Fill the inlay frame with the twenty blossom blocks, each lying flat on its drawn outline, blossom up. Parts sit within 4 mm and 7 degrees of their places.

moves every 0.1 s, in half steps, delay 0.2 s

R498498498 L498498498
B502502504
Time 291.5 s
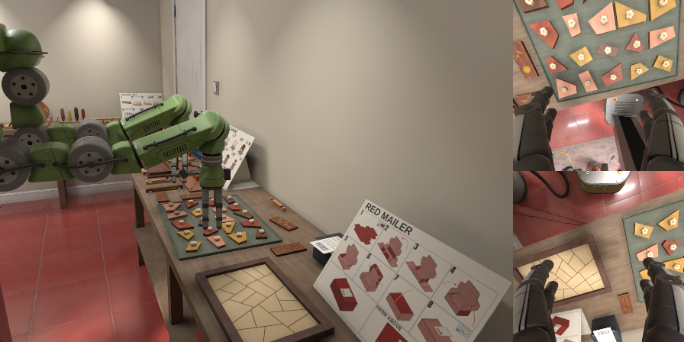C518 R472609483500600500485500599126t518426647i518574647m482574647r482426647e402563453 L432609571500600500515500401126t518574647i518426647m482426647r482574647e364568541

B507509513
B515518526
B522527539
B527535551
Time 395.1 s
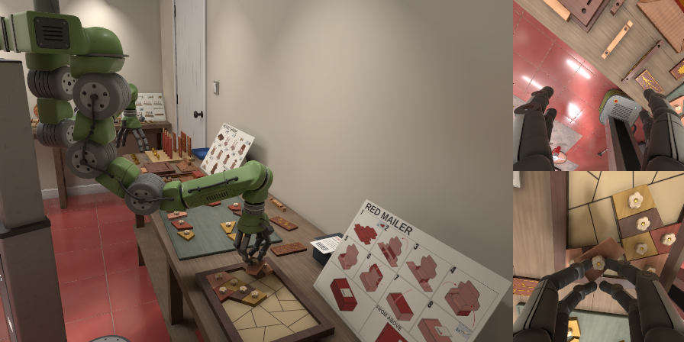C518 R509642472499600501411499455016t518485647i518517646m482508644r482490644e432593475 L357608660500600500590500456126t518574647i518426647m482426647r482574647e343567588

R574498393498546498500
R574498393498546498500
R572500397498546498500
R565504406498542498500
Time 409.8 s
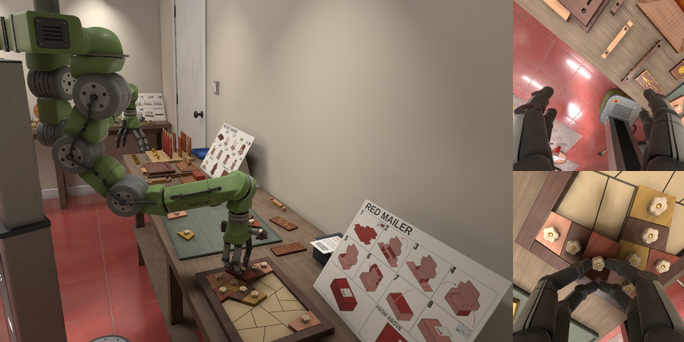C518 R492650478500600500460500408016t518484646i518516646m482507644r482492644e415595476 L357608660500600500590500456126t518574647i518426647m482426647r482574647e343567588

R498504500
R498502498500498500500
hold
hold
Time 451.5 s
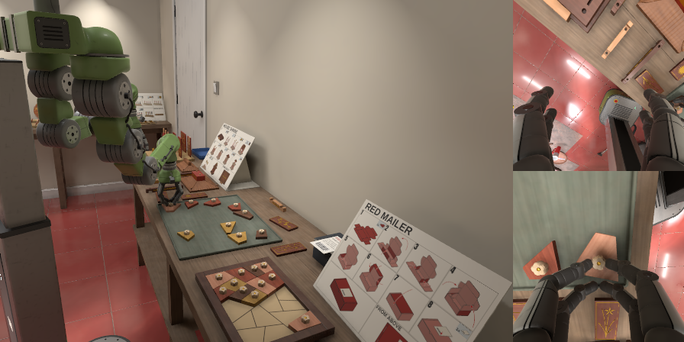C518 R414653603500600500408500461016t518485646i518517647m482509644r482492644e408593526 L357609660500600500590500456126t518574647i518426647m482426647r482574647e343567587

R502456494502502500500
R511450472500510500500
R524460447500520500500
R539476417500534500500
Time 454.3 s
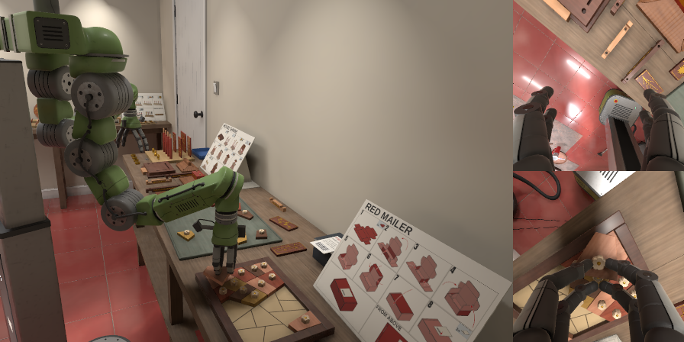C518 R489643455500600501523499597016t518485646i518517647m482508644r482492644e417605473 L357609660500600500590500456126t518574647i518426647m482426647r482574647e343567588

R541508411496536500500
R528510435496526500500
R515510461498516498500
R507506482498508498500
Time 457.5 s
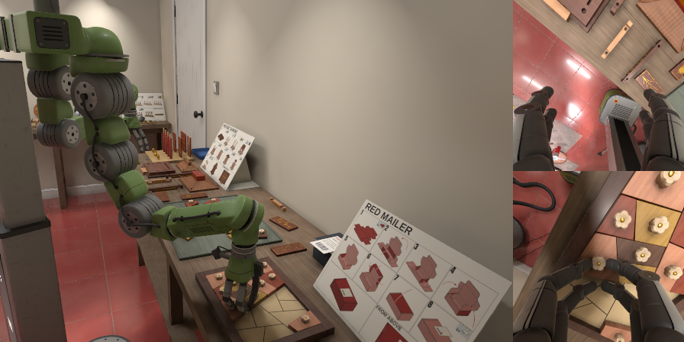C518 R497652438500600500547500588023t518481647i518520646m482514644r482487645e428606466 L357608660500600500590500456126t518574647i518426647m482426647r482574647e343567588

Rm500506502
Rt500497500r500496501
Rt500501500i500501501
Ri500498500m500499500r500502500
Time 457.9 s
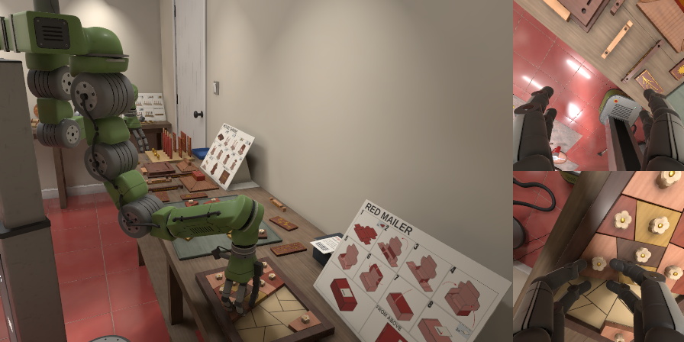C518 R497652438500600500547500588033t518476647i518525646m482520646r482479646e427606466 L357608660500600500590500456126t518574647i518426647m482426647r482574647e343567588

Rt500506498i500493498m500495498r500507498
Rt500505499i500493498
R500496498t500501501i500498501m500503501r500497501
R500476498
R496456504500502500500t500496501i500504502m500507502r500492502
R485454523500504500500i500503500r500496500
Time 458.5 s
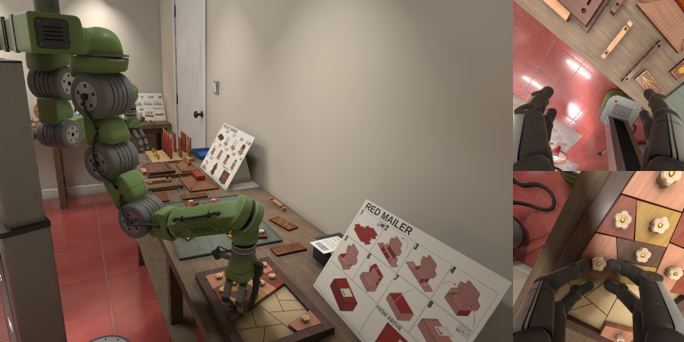C518 R497650438500600500547500589026t518479647i518521646m482519646r482481646e428605466 L358608660500600500590500456126t518574647i518426647m482426647r482574647e343567588

R472466551500504500500
R457482584500508500500
R444494608502510500500
R438500618502510502500
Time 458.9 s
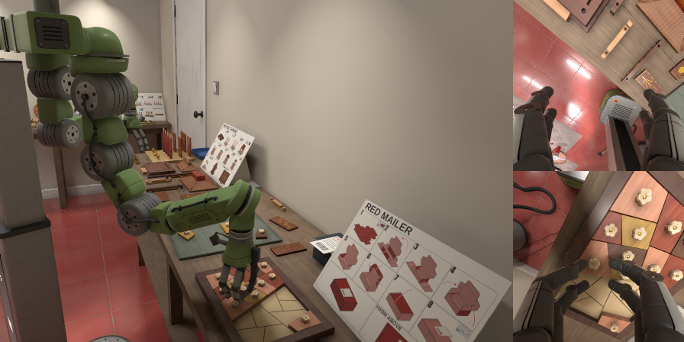C518 R491642449500600499550500587031t518476647i518523646m482523647r482477646e422605470 L358608660500600500590500456126t518574647i518426647m482426647r482574647e343567588

R438500620502510502500
R438500620502512500500
R438502618502512500500
R438502620502510502500
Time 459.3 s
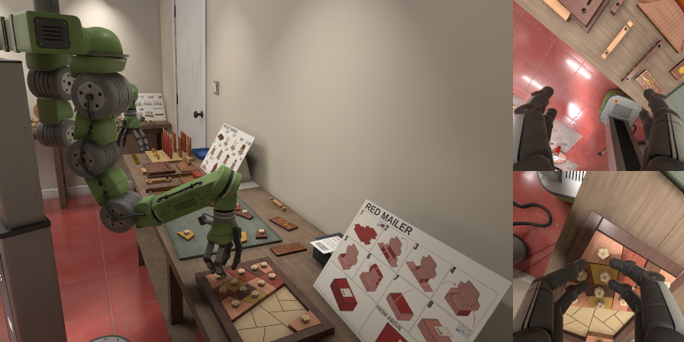C518 R478642474501600499557500582031t518476647i518524646m482523647r482477646e406607476 L357609660500600500590500456126t518574647i518426647m482426647r482574647e343567588

R438502620504510502500
R438502620504512502500
R438502620504512502500
R438502620504510500500
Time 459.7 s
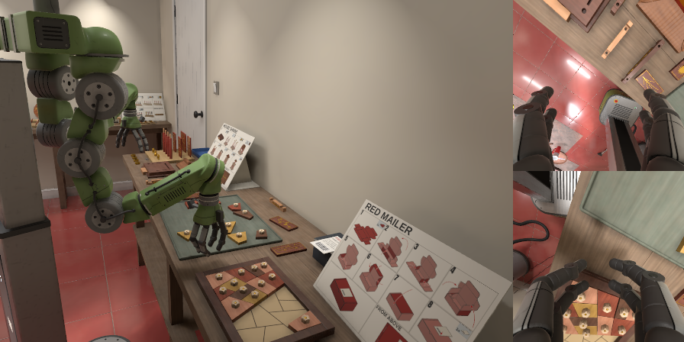C518 R466642497501600499563501578031t518476647i518524646m482523647r482477646e398608473 L357609660500600500590500456126t518574647i518426647m482426647r482574647e343567588

R440504616504510500500
R446510606504510502500
R453518588502508502500
R466520563502506502500
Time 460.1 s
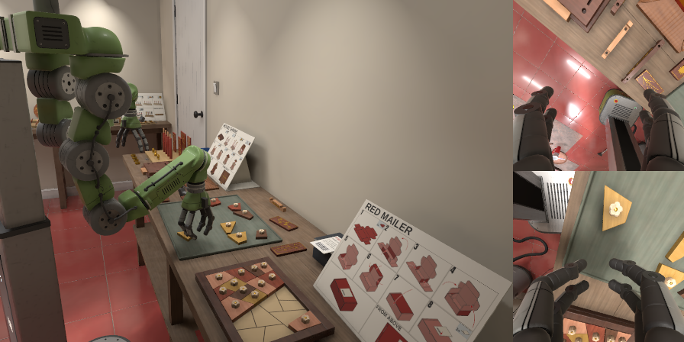C518 R453643522501600499569500573031t518476647i518524646m482523647r482477646e402609474 L357609660500600500590500456126t518574647i518426647m482426647r482574647e343567588

R479518537504504502500
R491510516
R498502504
hold
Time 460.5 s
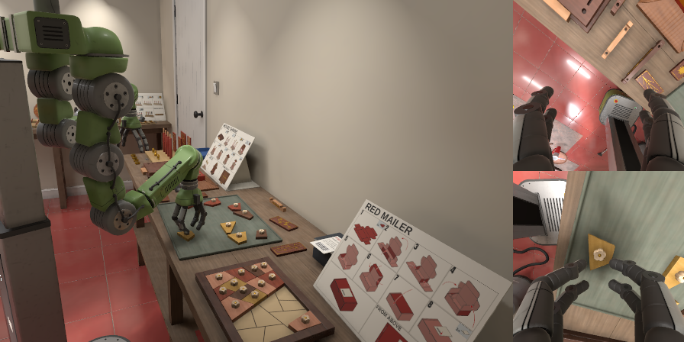C518 R447647535500600499572500570031t518476647i518524646m482523647r482477646e404611476 L357609660500600500590500456126t518574647i518426647m482426647r482574647e343567588

hold
hold
hold
hold
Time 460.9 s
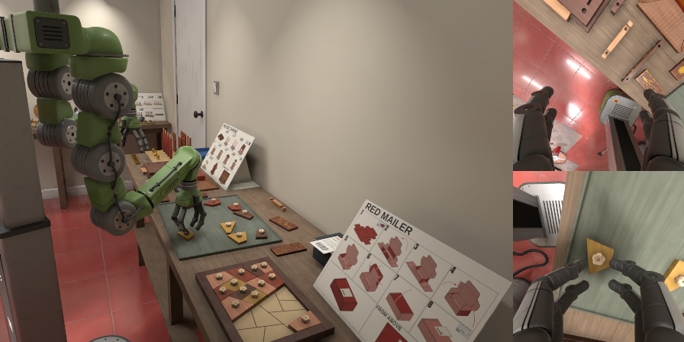C518 R447648535500600500572500570031t518476647i518524646m482523647r482477646e404611476 L357609660500600500590500456126t518574647i518426647m482426647r482574647e343567588

R500500496
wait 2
R500498498
hold
R500504498
R500516498
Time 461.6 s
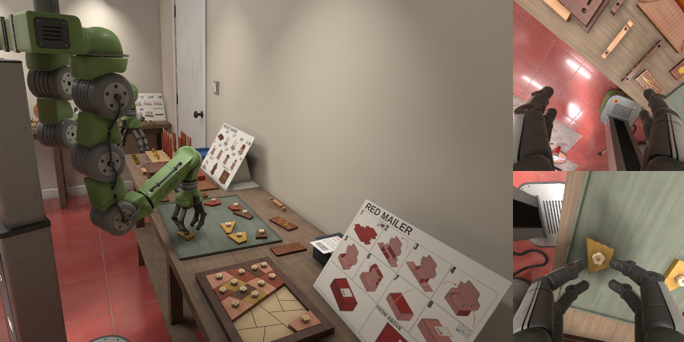C518 R447647535500600500572500570031t518476647i518524646m482523647r482477646e404611476 L357609660500600500590500456126t518574647i518426647m482426647r482574647e343567588

R500520498
R500520498
R498516498t500506500i500495500m500494500r500505500
R498510498t500511500i500489500r500510500
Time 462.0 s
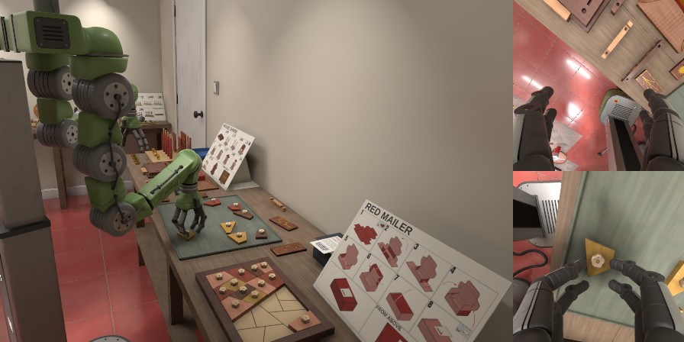C518 R447651535500600500572500570031t518476647i518524646m482523647r482477646e404611475 L357609660500600500590500456126t518574647i518426647m482426647r482574647e343567588

Rt500505500
R500500498t500505500i500495500m500494500r500505500
Rt500503499i500498499m500497499r500501499
Rt500507497i500494497m500493497r500505497
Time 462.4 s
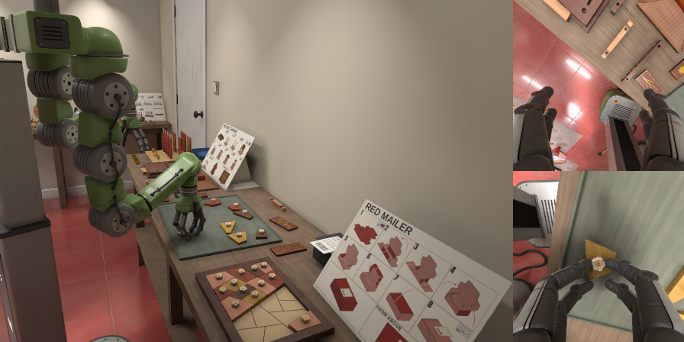C518 R447653535500600500572500570017t518483647i518516647m482516647r482486646e403611475 L357609660500600500590500456126t518574647i518426647m482426647r482574647e343567588

Rr500505498
Rt500506498i500492497m500495498
hold
hold
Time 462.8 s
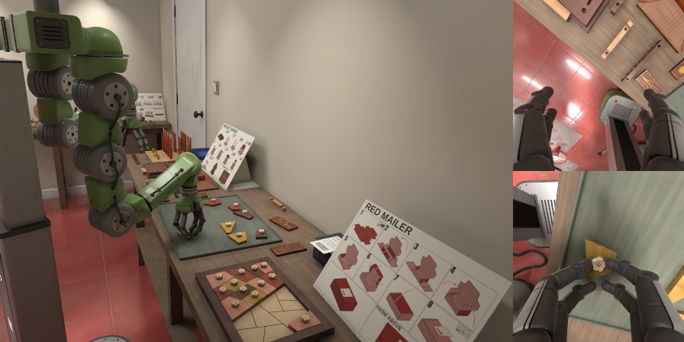C518 R447653535500600500572500570016t518485646i518517646m482510644r482490644e403611475 L357609660500600500590500456126t518574647i518426647m482426647r482574647e343567588

Rr500501500
R500486498
R500466496
R511454486500488500500
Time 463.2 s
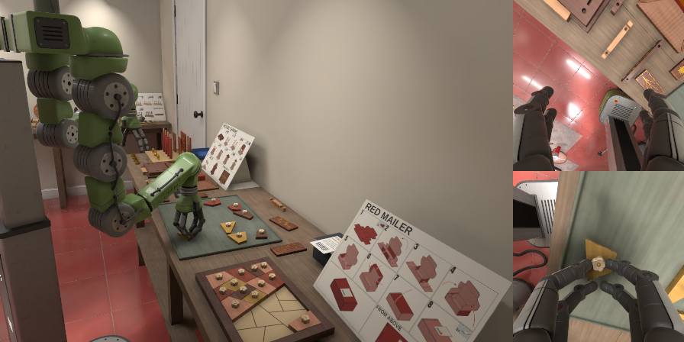C518 R447652535500600500572500570016t518485647i518517646m482509644r482491644e404611475 L357609660500600500590500456126t518574647i518426647m482426647r482574647e343567588

R529456469500468500500
R554468446500444500500
R577484423498420500500
R591494409498404500500
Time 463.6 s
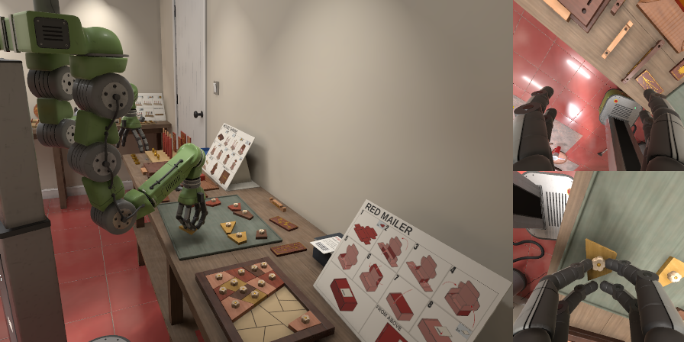C518 R453643529500600501554500584016t518485647i518517646m482509644r482491644e404609476 L357609660500600499590500456126t518574647i518426647m482426647r482574647e343567588

R595498405500398500500
R595500407500398498500
R595500407498398496500
R595500405498398496500
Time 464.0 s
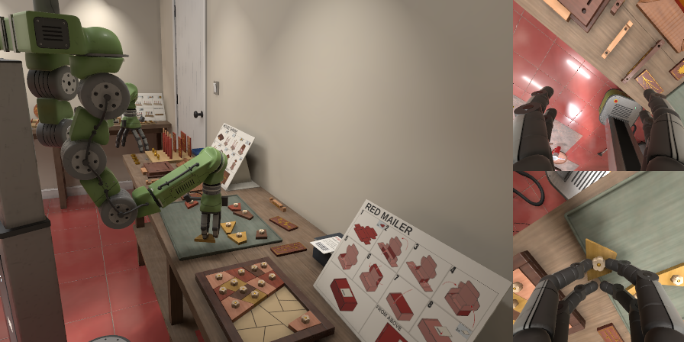C518 R474642509499600501483499599016t518485647i518517646m482509644r482491644e408605478 L357609660500600500590500456126t518574647i518426647m482426647r482574647e343567588

R597500405498398498500
R595500405498400498500
R595498405498400498500
R595500405500398496500
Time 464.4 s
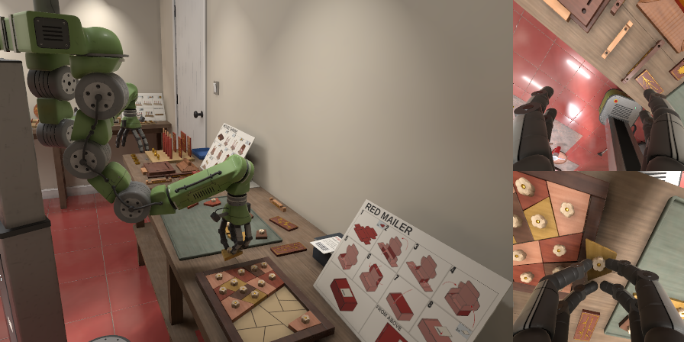C518 R495642489499600501420499560016t518485647i518517646m482509644r482491644e422600478 L357609660500600500590500456126t518574647i518426647m482426647r482574647e343567588

R597500407500398496500
R589504413498406496500
R579506423498416496500
R560508440500434496500
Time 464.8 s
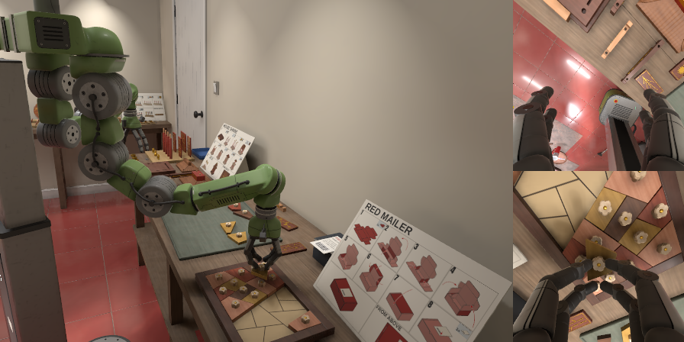C518 R515643470499600501400499490016t518485647i518517646m482509644r482491644e440593474 L357608660500600500590500456126t518574647i518426647m482426647r482574647e343567588

R539510461500456496500
R521508481498476498500
R508502492
hold
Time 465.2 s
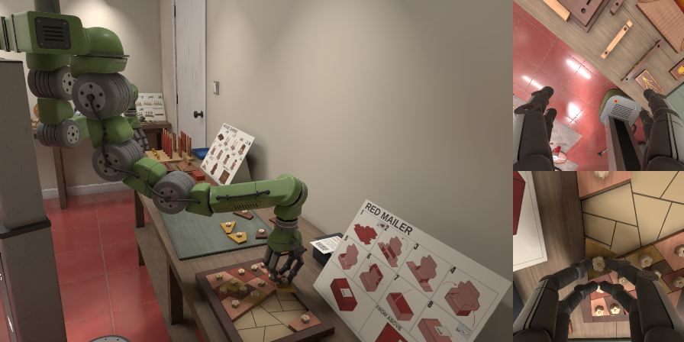C518 R525645460499600500411499455016t518485647i518517646m482509644r482491644e449589470 L358608660500600500590500456126t518574647i518426647m482426647r482574647e343567588

hold
R498500502500500498500
hold
hold
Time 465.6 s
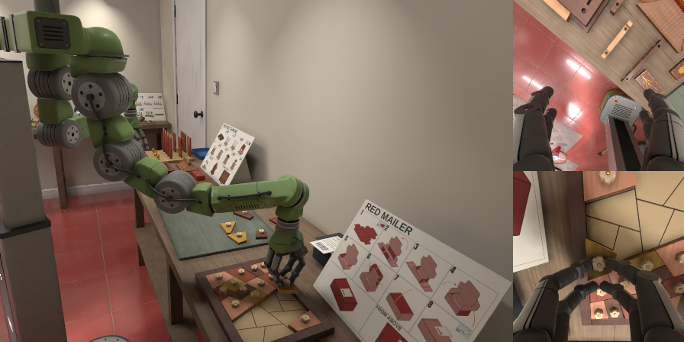C518 R525645461500600500411500455016t518485647i518517646m482509644r482491644e449589470 L357608660500600500590500456126t518574647i518426647m482426647r482574647e343567588

hold
hold
R498496500
hold
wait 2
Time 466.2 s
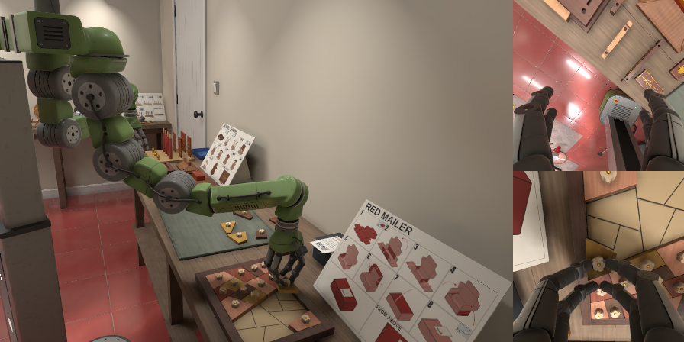C518 R525645461500600500411500455016t518485647i518517646m482509644r482491644e449589470 L357608660500600500590500456126t518574647i518426647m482426647r482574647e343567588

R496508498
R496516498
R498518498
R498516498
R498514500
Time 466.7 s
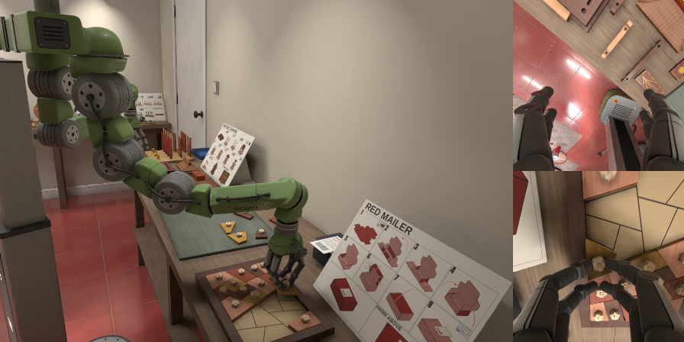C518 R525648461500600500411500455016t518485647i518517646m482509644r482491644e449590470 L357608660500600500590500456126t518574647i518426647m482426647r482574647e343567588

R498514502
R500510502
R498506502
R498502502
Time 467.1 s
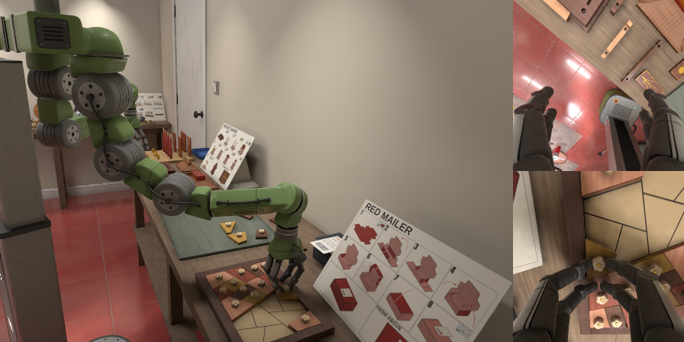C518 R525651461500600500411500455016t518485647i518517646m482509644r482491644e449591470 L357608660500600500590500456126t518574647i518426647m482426647r482574647e343567588

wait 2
Rt500504499i500494498
Rt500501500i500498500
Rt500499500i500501500m500501500r500499500
Rt500498500i500501500m500502500r500498500
Rt500498500i500502500m500503500r500497500
Rt500498500i500503500m500503500r500497500
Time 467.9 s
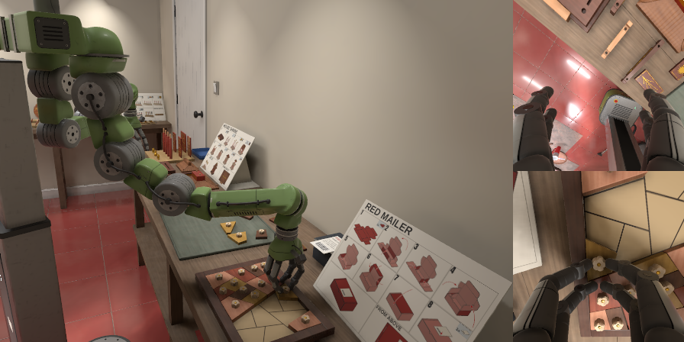C518 R525652461500600500411500455018t519483647i518518646m482510644r482490644e449591470 L357608660500600500590500456126t518574647i518426647m482426647r482574647e343567588

Rt500495500i500506500m500506501r500493501
Ri500507501m500508502r500492502
Ri500507501m500508502r500492502
Ri500507501
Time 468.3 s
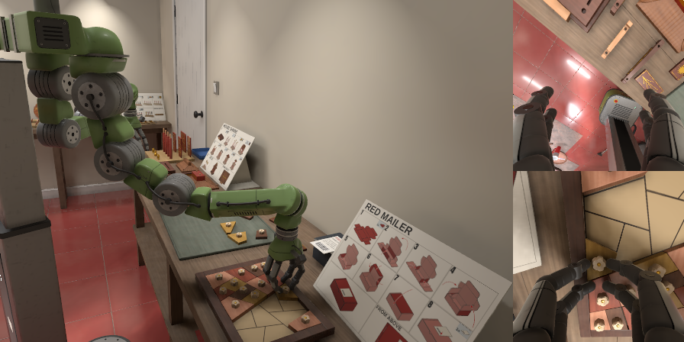C518 R525652461500600500411500455025t519479647i518521646m482515645r482485645e449591470 L357608660500600500590500456126t518574647i518426647m482426647r482574647e343567588

Rm500504501r500496501
Ri500505501
hold
hold
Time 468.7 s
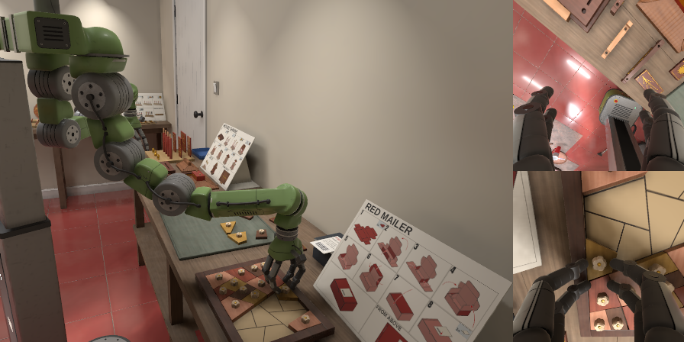C518 R525652461500600500411500455031t519478647i518525646m482521646r482479647e449591470 L357608660500600500590500456126t518574647i518426647m482426647r482574647e343567588

R498476500i500502501
R496454504t500498500i500503501m500503501r500498500
R485452521i500499500m500502500
R470464547500498500500i500496499
R451482578
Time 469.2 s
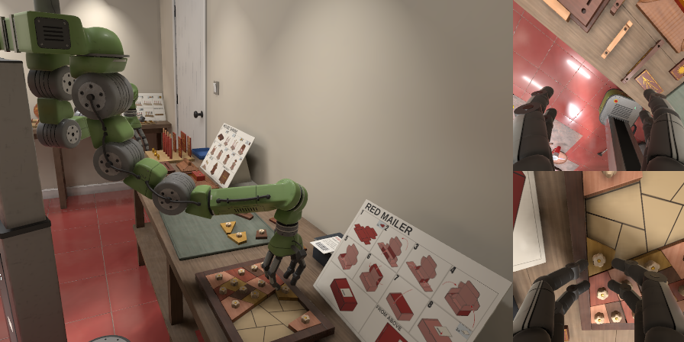C518 R525646462500600500411500455034t519477647i518528647m482522647r482478647e447590471 L358608660500600500590500456126t518574647i518426647m482426647r482574647e343567588

R438494602500496502500
R432498612500496502500
R432498614502496500500
R432500612502496500500
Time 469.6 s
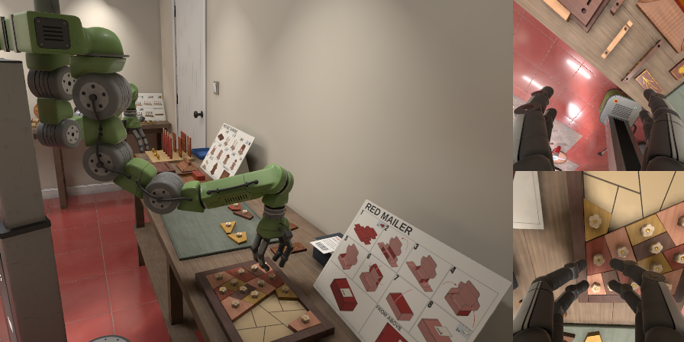C518 R512642483500600499412500453031t519476647i518524646m482523646r482477647e436593478 L357608660500600500590500456126t518574647i518426647m482426647r482574647e343567588

R432502612502496502500
R432500612502496502500
R432500612502496502500
R432500614502496502500
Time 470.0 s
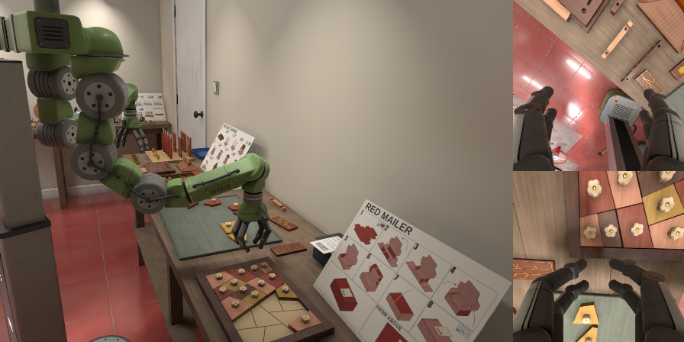C518 R497642508501600499413500450031t519476647i518524646m482523646r482477647e425596483 L357608660500600500590500456126t518574647i518426647m482426647r482574647e343567588

R432500612
R432500612502496502500
R432500614
R432500614502496500500
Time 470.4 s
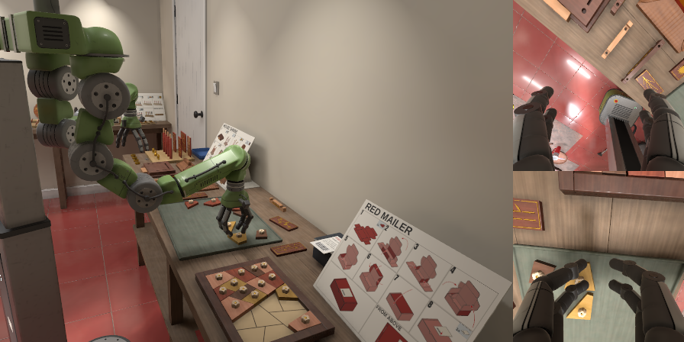C518 R484642529500600499414500449031t519476647i518524646m482523646r482477647e421597488 L357609660500600500590500456126t518574647i518426647m482426647r482574647e343567588

R432498612502496500500
R432498612502496502500
R432498612502496502500
R432498612504496500500
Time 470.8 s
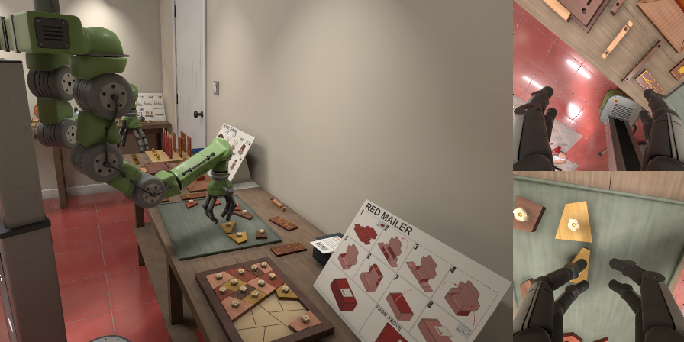C518 R467642556500600499416499446031t519476647i518524646m482523646r482477647e421597498 L357609660500600500590500456126t518574647i518426647m482426647r482574647e343567588

R432498612504496500500
R432498612502496500500
R432498614
R432500612504496500500
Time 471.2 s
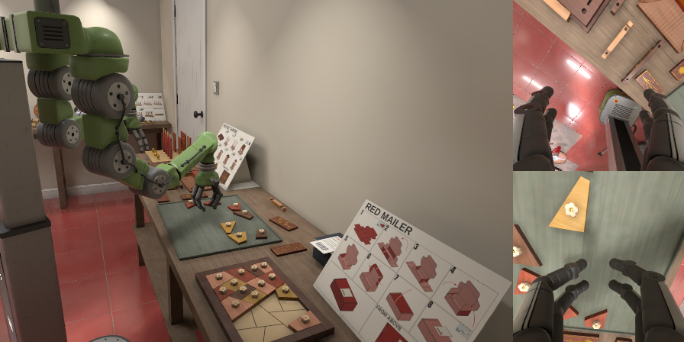C518 R454642578500600499417500444031t519476647i518524646m482523646r482477647e421594512 L357609660500600500590500456126t518574647i518426647m482426647r482574647e343567588

R432502610
R440508598504496500500
R449514582
R464518559
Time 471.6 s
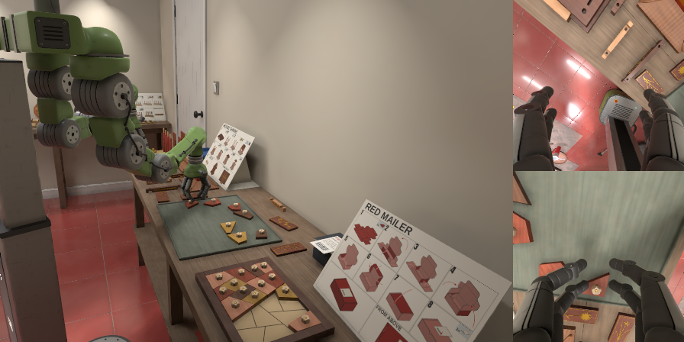C518 R438644604500600499419500441031t519476647i518524646m482523646r482477647e418586530 L357609660500600500590500456126t518574647i518426647m482426647r482574647e343567587

R477516535
R489508514
R496502504
R500500498
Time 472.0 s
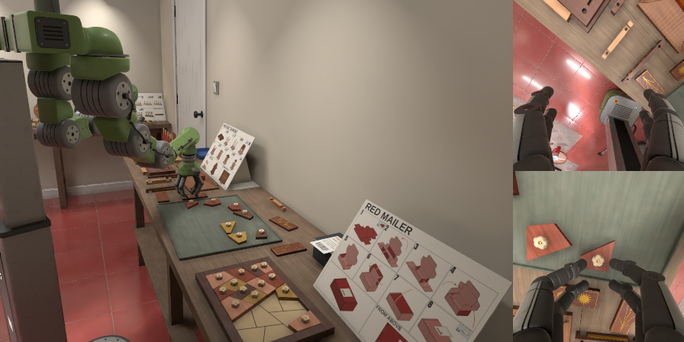C518 R433647613500600499419500441031t519476647i518524646m482523646r482477647e417581537 L357609661500600500590500456126t518574647i518426647m482426647r482574647e343567587

hold
hold
hold
hold
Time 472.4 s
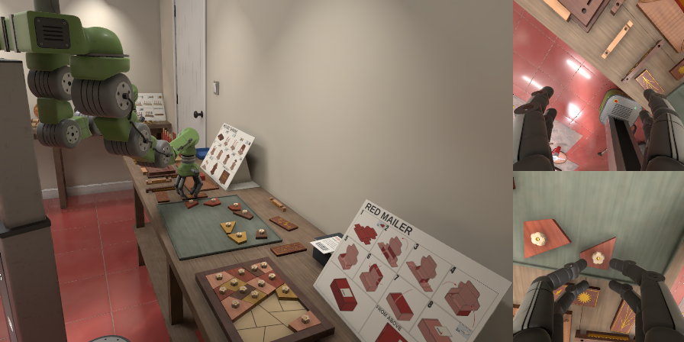C518 R433648613500600500419500441031t519476647i518524646m482523646r482477647e417582537 L357609660500600500590500456126t518574647i518426647m482426647r482574647e343567587

R502498496
hold
R500498496
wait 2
R498508496
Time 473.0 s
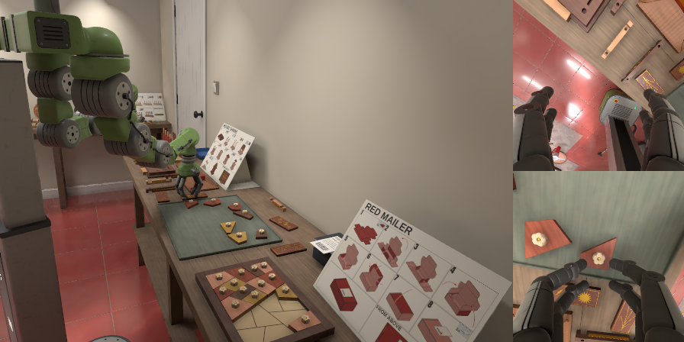C518 R433648613500600500419500441031t519476647i518524646m482523646r482477647e417582537 L357609660500600500590500456126t518574647i518426647m482426647r482574647e343567587

R498518496
R500520496500498502500
R500516498t500503500i500498500m500498500r500503500
R500512498500500500500t500509500i500492500m500492500r500505500
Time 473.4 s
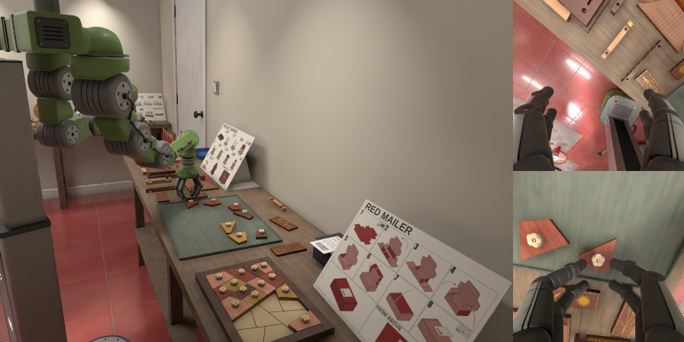C518 R433651613500600500420500440031t519476647i518524646m482523646r482477647e417582537 L357609660500600500590500456126t518574647i518426647m482426647r482574647e343567587

R498506498t500508500i500489500m500490500r500505500
R498502496i500496500m500495500r500505500
Ri500499500m500495500r500505500
Ri500501500r500505500
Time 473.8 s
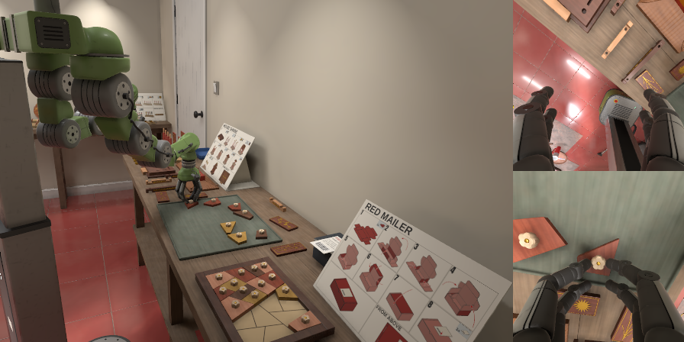C518 R433653613500600500420500440018t519483647i518517647m482516647r482482647e417582538 L357609660500600500590500456126t518574647i518426647m482426647r482574647e343567587

Rt500505498i500493498m500495498r500504498
Rt500506498i500490497m500494497r500505497
Rt500506498m500494498r500505498
R500498496
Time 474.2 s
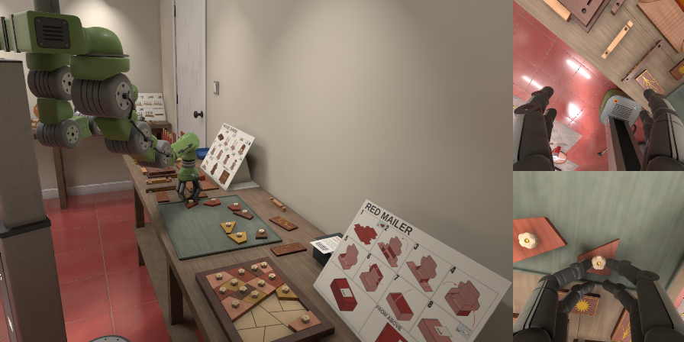C518 R433653613500600500420500440016t519484647i518517647m482510645r482488645e417582538 L357609660500600500590500456126t518574647i518426647m482426647r482574647e343567587

Rt500506498
hold
hold
R500476496
R502454492500502500500
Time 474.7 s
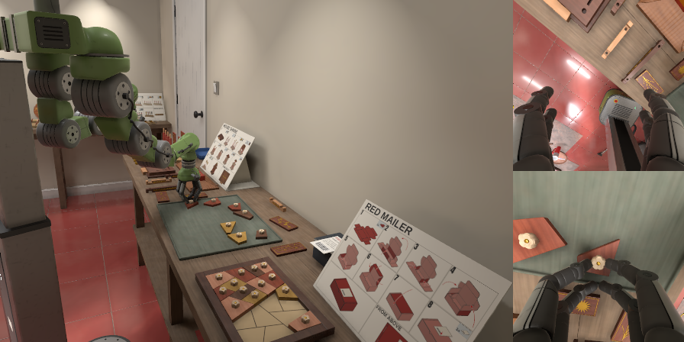C518 R433653613500600500420500440016t519484647i518517647m482507644r482491645e417582538 L357609660500600500590500456126t518574647i518426647m482426647r482574647e343567587

R509448472500514500500
R518458445500526500500
R531474413500542500500
R540488387498554500500
